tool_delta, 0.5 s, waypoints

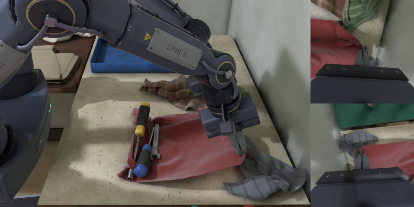R 193 507 526, 38 92 0, -92 38 1, 2. L 187 514 690, 45 89 0, 89 -45 0, 2. Base. Camera 611, 0 59 81, 100 0 0

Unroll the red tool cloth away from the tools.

R499496540506500500501 L501499544491500500501 B500500500
